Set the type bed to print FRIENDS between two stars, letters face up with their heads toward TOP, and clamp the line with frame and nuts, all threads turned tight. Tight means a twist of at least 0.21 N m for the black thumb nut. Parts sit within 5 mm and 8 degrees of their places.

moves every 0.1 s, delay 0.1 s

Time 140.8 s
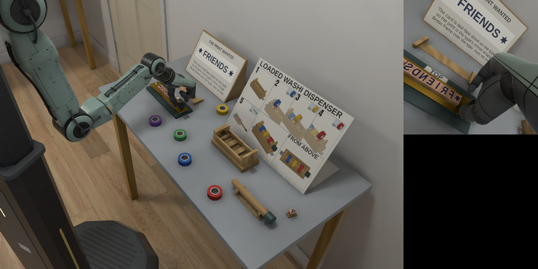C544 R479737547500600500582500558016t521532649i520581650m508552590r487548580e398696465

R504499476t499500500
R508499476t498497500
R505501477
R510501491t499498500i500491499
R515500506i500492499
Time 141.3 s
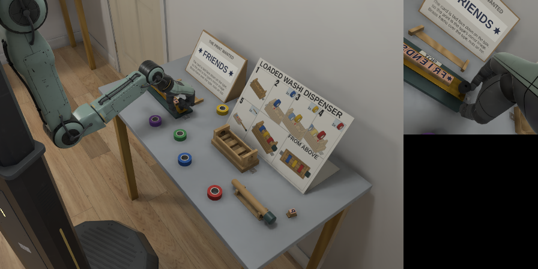C544 R482737537500600501582500558018t520531648i520583650m508552590r487548580e395696461

R512499509i500498500
Ri500501500
hold
hold
hold
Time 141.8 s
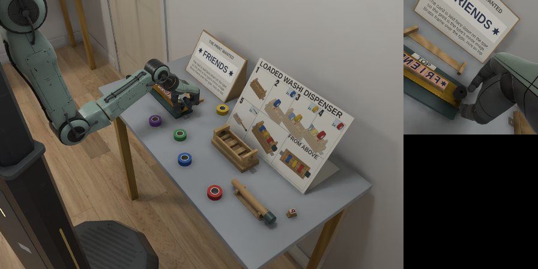C544 R485737539500600500582500557017t520530648i520581650m508552590r487548580e398696464

hold
R505500504
R508500509499500499500
R500500514
R491500519500500500500
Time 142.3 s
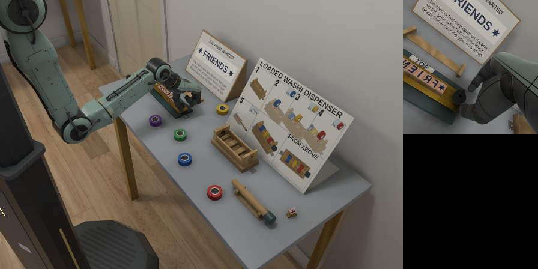C544 R487737542501600499582500557018t518530648i520581650m508552590r487548580e400695466

R491500523
R493500523
R486500508t509511500
R479500488t507513499
R489500477t502506499
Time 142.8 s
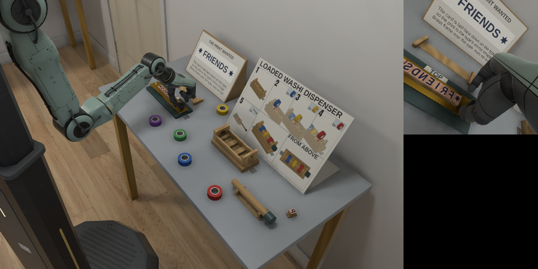C544 R479737547500600499582500558017t521531649i520581650m508552590r487548580e398696465

R504499476t499500500
R508500476
R507501478t498498500
R514500494i500491499
R522499514t499499500i500493499
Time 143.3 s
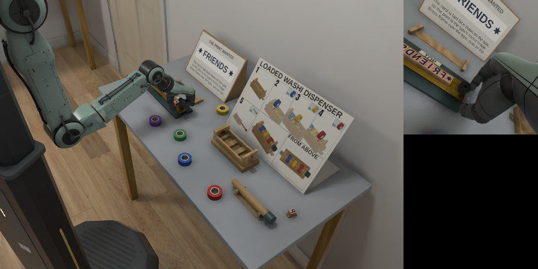C544 R483737537500600500582500558017t520531648i520582650m508552590r487548580e396696462

R512500523i500498500
R496501524i500501500
R492500524
R493500522t507506500
R485500507t510512499
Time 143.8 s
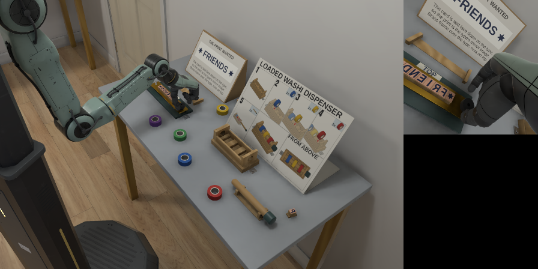C544 R484737548500600499582500558028t515520649i520581650m508552590r487548580e402695469

R479500489t508515499
R489501478t503507499
R504499476t499500500
R508499476t498497500
R506502476
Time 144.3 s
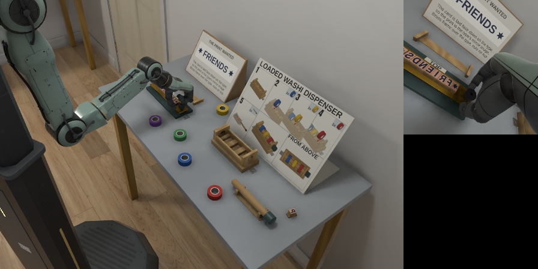C544 R481737540501600500582499558019t521532648i520588651m508552590r487548580e395696462

R510502490i500492499
R515499507500499500500t499499500
R509499513499494500500i499499500
R499502512499487500500i499501500
R494501510500479500500i500501500
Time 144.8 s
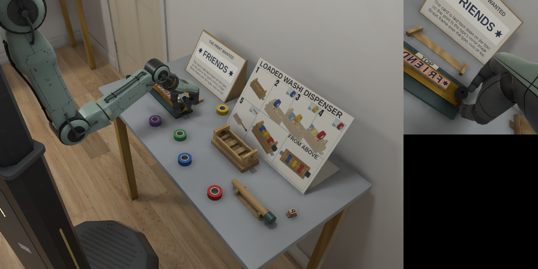C544 R484738541500600499575500566018t520530648i520582650m508552590r487548580e399696464

R493500508500472500500i500501500
R496500505500469500500
R499500502501469500500
R501500501501475501500
R501499500500482501500
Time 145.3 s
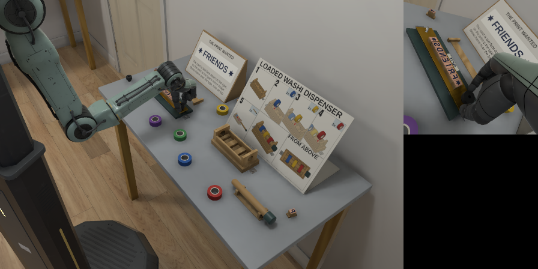C544 R483738543501600500529500596018t520530648i520582650m508552590r487548580e406695468

R500499499500489501500
hold
R500500500500500500500
hold
Ri500499500
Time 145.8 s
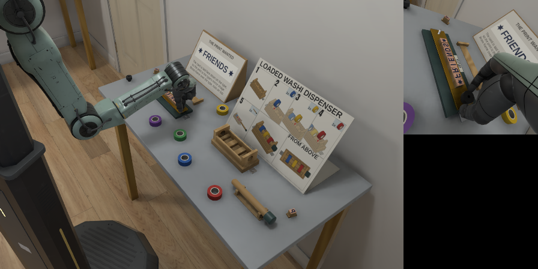C544 R483737543501600500522500597018t520530648i520582650m508552590r487548580e408694469

R499501500t500504500i500496500
R499501499i500495500
R499500499500500501500t500504500i500495500
R500500500500501501500t500503500i501495500
R500500500500508500500t500503500i500499500
R500500500500518500500t500507499i501491498m500500499r500500499
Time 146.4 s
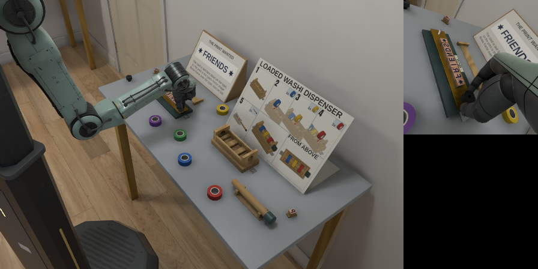C544 R483738543500600500525500597012t520534649i521578651m508552590r487548580e407694468

R499500500500523500500t502518495i503481494m500500496r500500497
R499500500500524499500t504528490i505471489r500500496
R499500500500524499500t506529490i505472489m500500496
R499499500500524500500t507529490i504471489m500500496r500500497
R500499500500524500500t509529490m500500496r500500497
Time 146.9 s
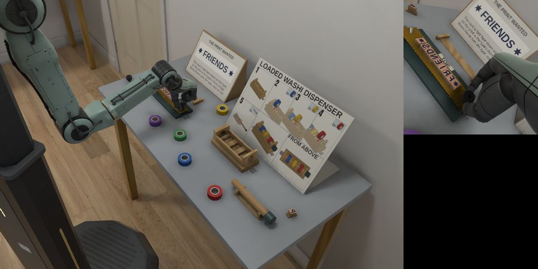C544 R482738543499600500567501574008t514537648i521575650m508553584r487548575e400696465

R500499500500523499500t511529490m500500496r500500497
R500500499500523499500m500500496r500501497
R500500499500524500500t512530489i505473489r500501497
R499500500499524500500m500500497r500501497
R499500500499524500500
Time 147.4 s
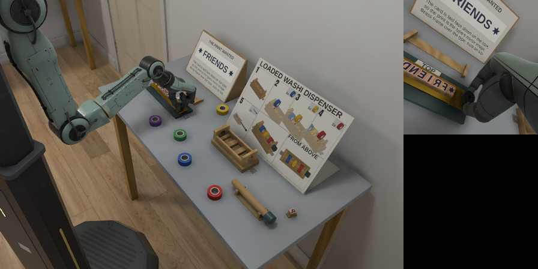C544 R482738543500600500591500542008t514536648i521574650m508553579r487549571e398696466

R499500500500524500500t514530489m500501497r500501498
R499499499500524500500
R499499499499525500500
R499500500499524500500t516529489r500501499
R499499500499516500500
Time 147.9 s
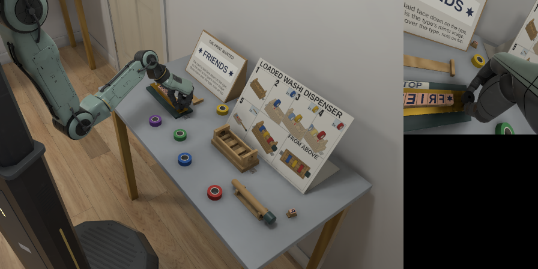C544 R482738543501600500600499494008t512537647i522574650m508554576r486551568e401695472

R499499500
R500499500500502501500t518529489
hold
Rt514525492i503477491
Rt507511498i501490497
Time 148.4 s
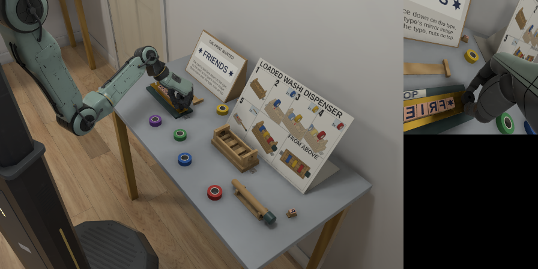C544 R482738543500600500599500489008t512537647i522574650m508554576r486551568e402695473

Rt500499500i500501500
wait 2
Rt501500500i499500500
Rt501498500i499501500
Rt503494500i499506499m500499503r500499502
Rt506493500i499507499r500499506
